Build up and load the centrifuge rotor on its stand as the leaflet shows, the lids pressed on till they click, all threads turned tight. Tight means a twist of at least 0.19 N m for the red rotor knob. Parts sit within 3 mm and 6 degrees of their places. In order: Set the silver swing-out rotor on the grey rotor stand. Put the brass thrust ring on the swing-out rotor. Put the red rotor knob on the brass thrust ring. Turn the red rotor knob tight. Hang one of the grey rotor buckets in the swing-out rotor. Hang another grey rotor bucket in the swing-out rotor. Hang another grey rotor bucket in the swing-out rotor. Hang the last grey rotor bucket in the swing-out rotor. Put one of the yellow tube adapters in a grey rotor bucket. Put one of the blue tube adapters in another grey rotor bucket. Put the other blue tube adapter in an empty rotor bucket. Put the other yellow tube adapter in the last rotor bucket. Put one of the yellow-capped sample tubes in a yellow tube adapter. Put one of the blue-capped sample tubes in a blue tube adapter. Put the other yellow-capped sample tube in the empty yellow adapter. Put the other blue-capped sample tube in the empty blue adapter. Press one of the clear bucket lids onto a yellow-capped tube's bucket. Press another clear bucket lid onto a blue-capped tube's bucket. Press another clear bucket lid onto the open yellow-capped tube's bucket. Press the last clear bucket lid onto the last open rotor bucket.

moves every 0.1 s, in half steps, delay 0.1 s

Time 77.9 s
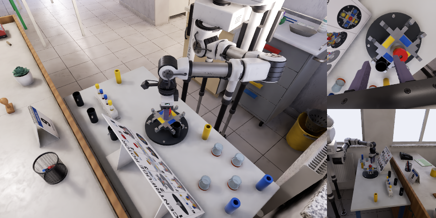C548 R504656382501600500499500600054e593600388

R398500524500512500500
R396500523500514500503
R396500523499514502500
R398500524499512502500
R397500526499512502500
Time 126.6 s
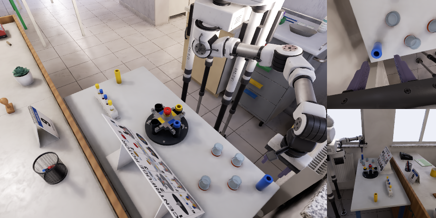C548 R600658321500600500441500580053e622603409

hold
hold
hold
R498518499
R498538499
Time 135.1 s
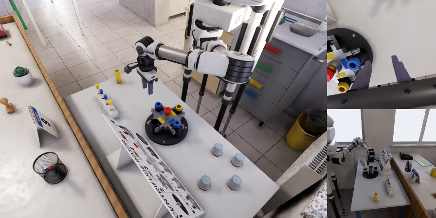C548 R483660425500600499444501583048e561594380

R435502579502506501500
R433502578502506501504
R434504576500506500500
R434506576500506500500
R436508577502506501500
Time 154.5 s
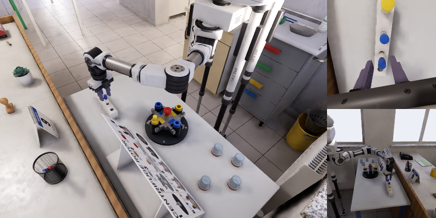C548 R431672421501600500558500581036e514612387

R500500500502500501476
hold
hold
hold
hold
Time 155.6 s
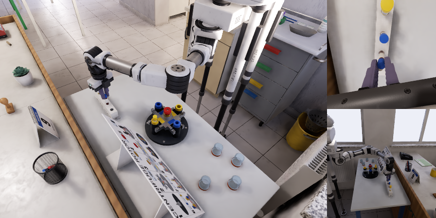C548 R432670421500600501558499581015e515612386

R503410499
R513398497
R529400492e521458499
R553418489
R578446484
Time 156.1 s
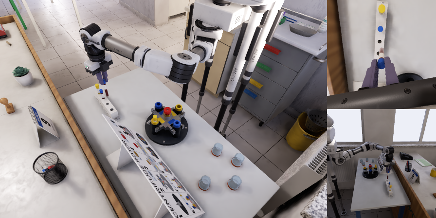C548 R436645420500600501558500581015e518600387

R594470479
R602488476499498497500
R604500477
R606504478501500498500
R607502476e613498490
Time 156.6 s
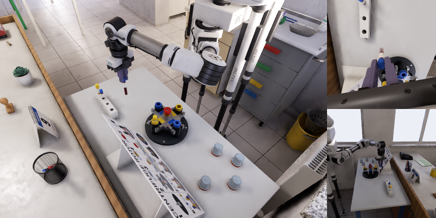C548 R462639415500600500557500582015e541597381

R607502476e620482503
R606502478e617492508
R604504477
R590510479
R566516485e575512516
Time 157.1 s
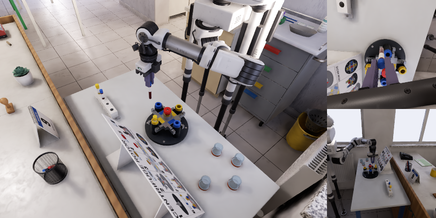C548 R488639409500600500558500582015e572597381

R538514492e546496515
R515506497
R503502499
hold
hold
R500516500
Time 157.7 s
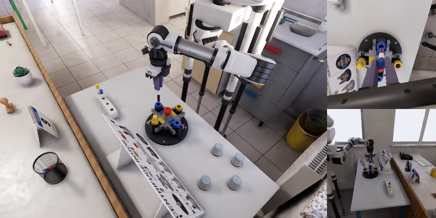C548 R498642407501600501558499582015e584598384

R500530500499500502500
R500532500
R500530500
R500542500
R500556500
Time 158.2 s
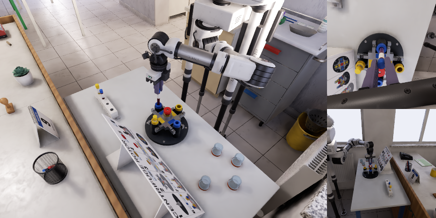C548 R498647407500600500558500582015e584601383

R501564498
R500562500
R502546501
R502528501
R500514500
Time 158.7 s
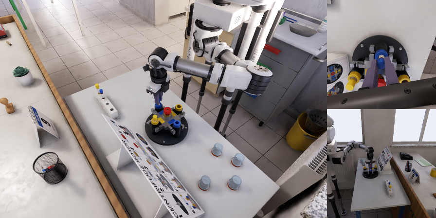C548 R498664407500600500558500582015e585609382

hold
hold
R500504500500500500512
hold
hold
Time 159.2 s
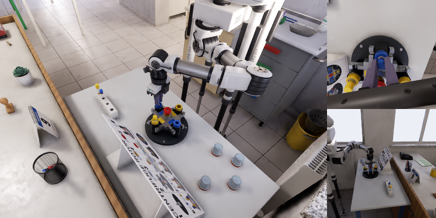C548 R498665407500600500558500582017e585609382

hold
R498484499
R498458499
R478446509
R444450525500498500500
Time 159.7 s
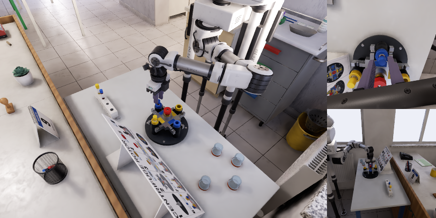C548 R498661407500600500558500582027e585607382

R416466538500498500505
R402484542500498500500
R399498543500498500508
R399504543500498500500
R401508544500498500509
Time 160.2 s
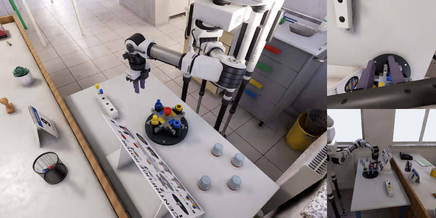C548 R473654417500600500556500583035e558599379

R401510544
R399512543501496503500
R399516543
R400518541
R400518541500498500500
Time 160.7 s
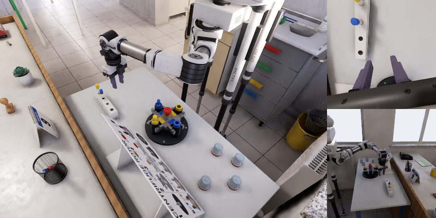C548 R446657429500600500554499584038e527599384

R400518541499498502503
R400518541499498502500
R413516538
R432512528499498502500
R458508517
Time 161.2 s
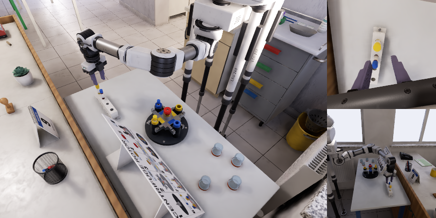C548 R421662440501600500553500585041e501602397

R483504507
hold
hold
hold
hold
R499514497
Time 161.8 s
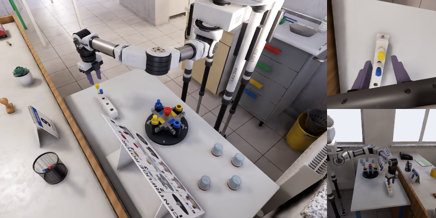C548 R417662442500600500552500585041e497603400

R499530497
R500536500501500498500
R500534500
R500526500
R500518500
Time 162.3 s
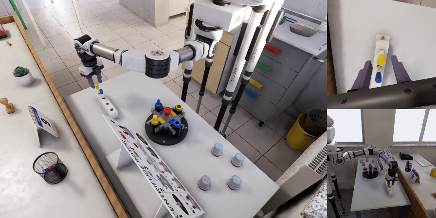C548 R417669441501600500552500585041e496606400

R500510500
hold
hold
hold
R500500500500500500474
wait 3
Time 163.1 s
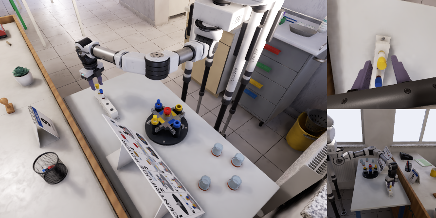C548 R417672441501600500552500585041e496607400

hold
hold
hold
hold
R500486500500500500497
R500458500500500500497
